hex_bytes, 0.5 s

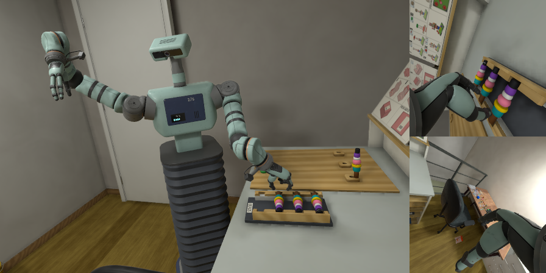R -485 53 863, 0 100 0, 19 0 -98, 81, tips 13 -10 103, 18 89 104, 3 90 105. L 211 463 805, 8 92 38, -96 -3 28, 23, tips 13 -15 104, 12 -64 106, 5 -37 62. Base. Camera 565, -4 29 96, 99 13 0

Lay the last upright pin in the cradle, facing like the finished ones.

8047FC7FE80080080000080080080080080080080080080037657B80A7B4BEE913B768008008008007F3800800800800800800800
